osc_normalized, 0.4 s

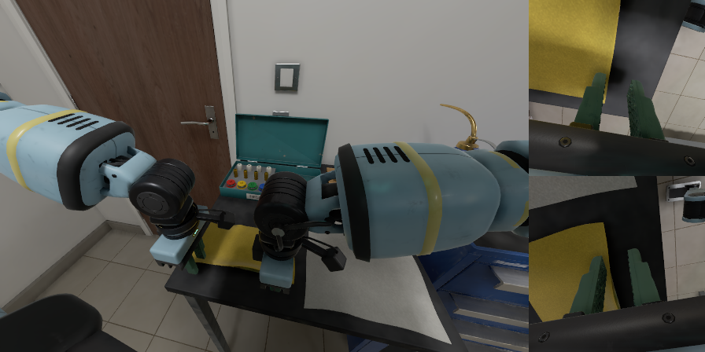R 386 66 34, 1 1 -100, -99 -16 -1, 24. L 358 242 33, -1 -1 -100, -99 -14 1, 24. Base. Head 20 36. Camera 214 30 412, 76 28 -58, 34 -94 0

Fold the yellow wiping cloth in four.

[-0.013, -0.003, 0.174, 0.000, 0.000, 0.000, 0.56, -0.006, -0.001, 0.201, 0.000, 0.000, 0.000, 0.56, 0.000, 0.000, 0.000, 0.000, 0.000]
